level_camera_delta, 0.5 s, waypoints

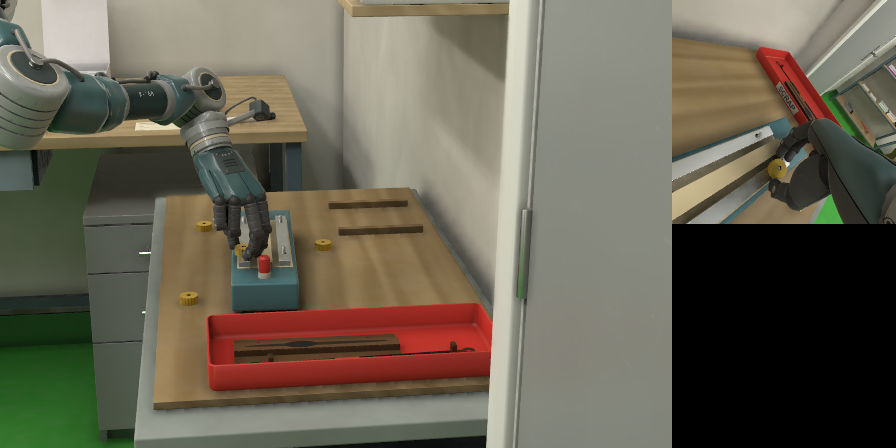R -130 542 1492, -1 100 -1, 60 0 -80, 31, tips 15 24 124, 23 69 125, 6 70 125, -10 40 65, -21 39 59. Base. Camera 623, 0 32 95, 100 0 0

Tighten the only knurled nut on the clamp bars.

R501501502501378500501t500500500i501501500m500500500r500500501l500500500 B500500500
